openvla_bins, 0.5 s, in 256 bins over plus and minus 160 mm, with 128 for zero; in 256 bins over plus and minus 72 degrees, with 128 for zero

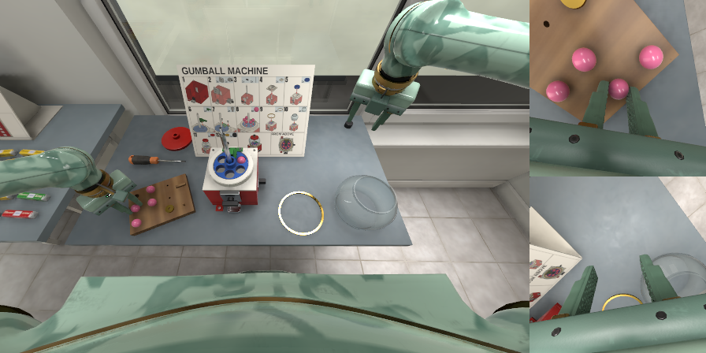R 261 -147 466, 11 34 94, 87 42 -25, 54. L -409 93 547, 5 55 84, -59 69 -42, 24. Base. Head 0 60. Camera 556, 0 -50 -86

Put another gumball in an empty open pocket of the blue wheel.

128 128 128 128 128 128 125 129 118 113 128 128 128 48 128 128 128 128 128
